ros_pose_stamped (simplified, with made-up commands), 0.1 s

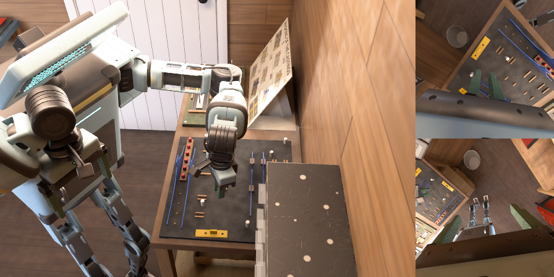R 396 -171 490, 0 0 -100, 0 -100 0, 110. L 464 176 183, -4 -6 -100, -84 54 0, 19. Base. Camera 924 -397 1124, -46 54 -70, 79 62 -5
right_pose: {position: {x: 0.3962, y: -0.1707, z: 0.4904}, orientation: {x: -1.000, y: 0.000, z: -0.001, w: 0.001}}
right_gripper: {position: 0.1100}
left_pose: {position: {x: 0.4644, y: 0.1763, z: 0.1826}, orientation: {x: 0.482, y: -0.876, z: 0.016, w: 0.031}}
left_gripper: {position: 0.0188}
base: {forward: 0.0000, left: 0.0000, turn_left: 0.000}

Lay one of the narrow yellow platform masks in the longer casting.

right_pose: {position: {x: 0.3960, y: -0.1708, z: 0.4906}, orientation: {x: -1.000, y: 0.000, z: -0.001, w: 0.001}}
left_pose: {position: {x: 0.4672, y: 0.1595, z: 0.1606}, orientation: {x: 0.411, y: -0.911, z: 0.018, w: 0.036}}
base: {forward: -0.0002, left: 0.0002, turn_left: 0.000}
